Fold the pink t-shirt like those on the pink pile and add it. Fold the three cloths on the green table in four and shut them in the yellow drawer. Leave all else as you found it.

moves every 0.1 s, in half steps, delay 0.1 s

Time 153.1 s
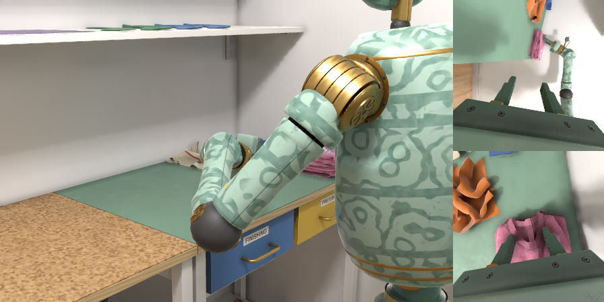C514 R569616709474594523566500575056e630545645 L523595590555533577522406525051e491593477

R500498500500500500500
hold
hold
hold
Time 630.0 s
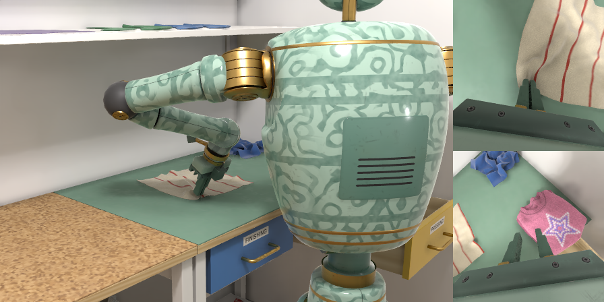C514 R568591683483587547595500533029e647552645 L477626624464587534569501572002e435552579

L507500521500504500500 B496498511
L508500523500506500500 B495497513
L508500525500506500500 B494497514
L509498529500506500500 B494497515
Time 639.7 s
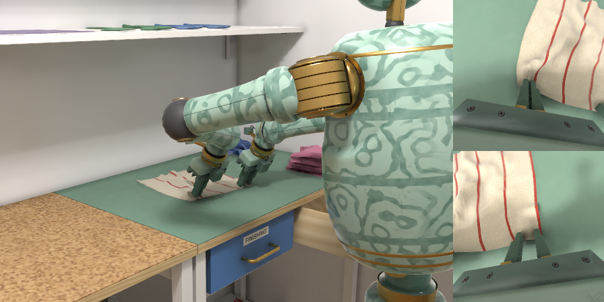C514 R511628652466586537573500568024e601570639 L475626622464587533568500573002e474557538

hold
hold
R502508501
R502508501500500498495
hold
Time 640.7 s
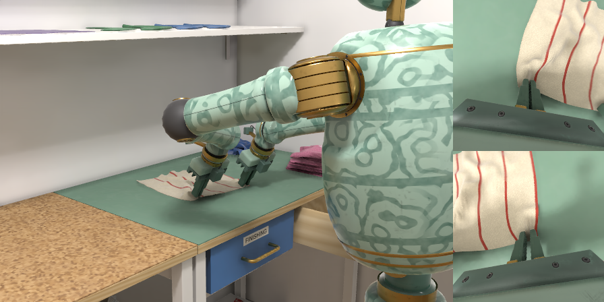C514 R511628652465586537573500569009e601570638 L475626622464587533568500573002e474557538

R502508501
R502508501500502500495
R504506501500502500495
R505508503500500498500
hold
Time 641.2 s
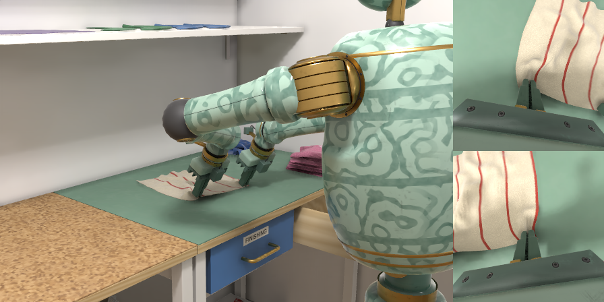C514 R511628652465586537573501568002e601570638 L476626622465587534568499573002e474557538

hold
hold
R505506503
hold
R505508503
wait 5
R505506503
hold
R505508503
hold
hold
hold
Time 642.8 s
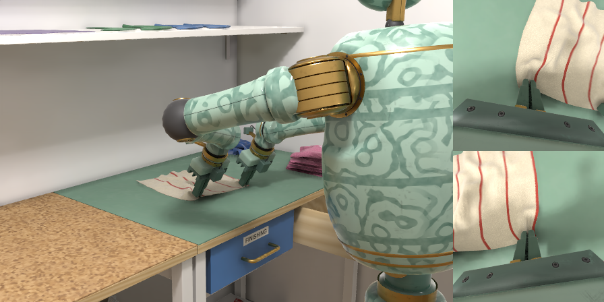C514 R511628652465586537573501568002e601570638 L476626622465587534568499573002e474557538

hold
hold
hold
hold
hold
R505506503
hold
R505508503
hold
hold
hold
hold
hold
hold
hold
hold
hold
R505506503
hold
R505508503
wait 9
R505506503
hold
R505508503
hold
hold
R506496501501502498500 L499492496499502502500
R507482496501504496500 L504482493499506502500
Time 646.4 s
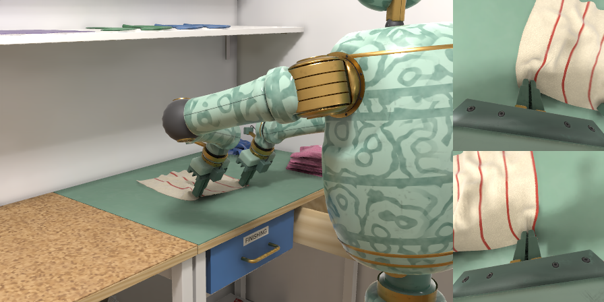C514 R511628652465586537573501568002e601570638 L476626622465587534569499573002e474557537

R506464492 L512470489501510504500
R509450486501504498500 L517460486501512504500
R512448483501502498500 L520456481
R514448480500498498500 L522454478498500500500
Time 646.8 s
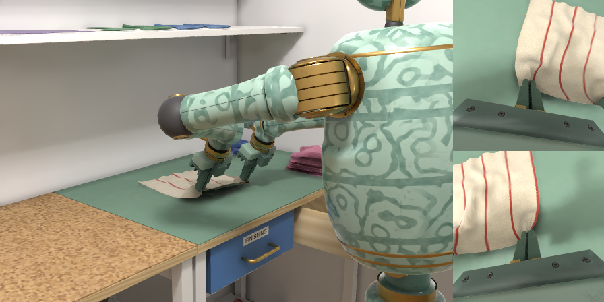C514 R512620649467587538575499567002e601567640 L479619620466586537574500568002e470553534

R515450478500496498500 L521454476498496500500
R515454476500496498500 L523454474
R515454476 L522454470500496498500
R517454475500498498500e505474513 L520454471498496499500
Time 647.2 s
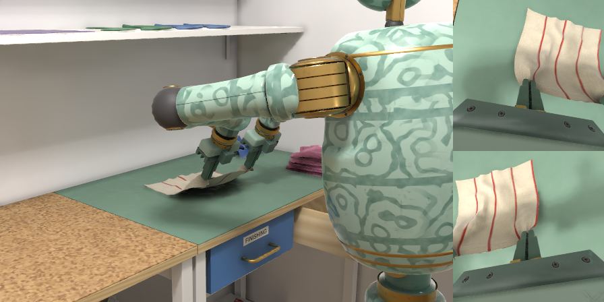C514 R515610644467587537573499569002e603563643 L484609614465587536573501569002e468547532

R517456475500496498500e507472513 L520456471498496500500
R517458477498496499500 L520456473
R519458477 L520454471498496499500
R519456475500498500500 L520454471
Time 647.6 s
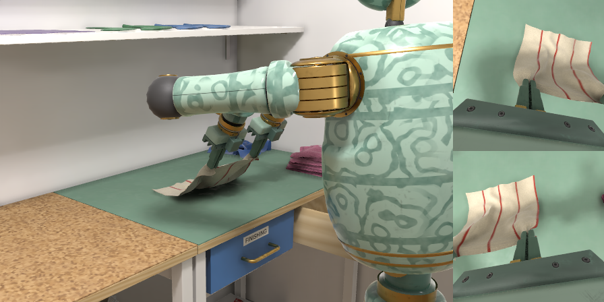C514 R519600639467588535571499570002e605558645 L488599608465587534571501571002e466541530

R517454477500496500500 L520454473
R517454477500496498500 L521452475500496500500
R517452475 L521452475
R517452475500498498500 L521454475498498499500
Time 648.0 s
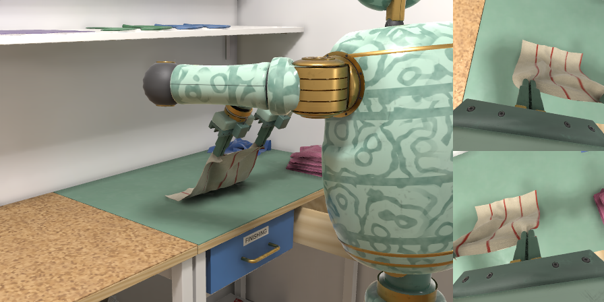C514 R522592634466588534570499572002e605554647 L492591603464587533569501572002e465535529

R517454477498498499500 L521454475498498499500
R517454477 L521452475
R517452477500498498500 L521452475498498499500
R517452477 L519454475
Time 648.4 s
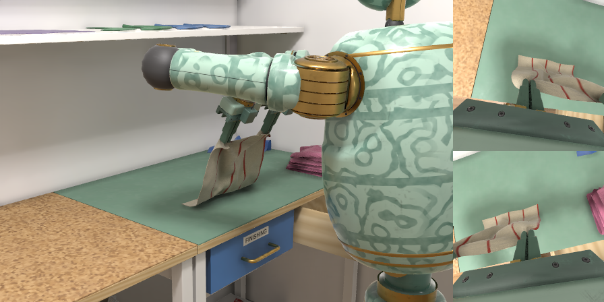C514 R526581629466588533569499573002e605546649 L496580597465588533568501573002e465527528

R517452477500498498500 L519454475498498499500
R517452475 L521452476
R517450477498498499500 L521450476498496500500
R517450477 L521452476
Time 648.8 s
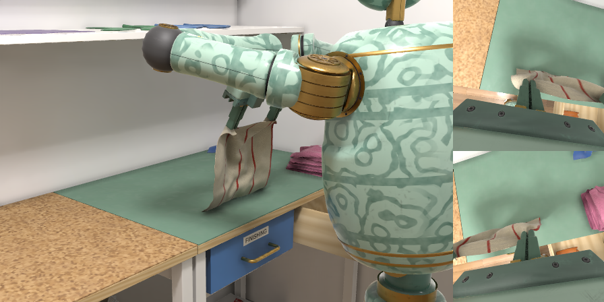C514 R530570624467589532568499574002e605533649 L501569591465588531567501574002e467514526

R517452477 L521454476500498498500
R517454477500498498500e499458496 L519454477
R514462480e499468496 L516460480
R511472485e501474498 L511472487498498500500
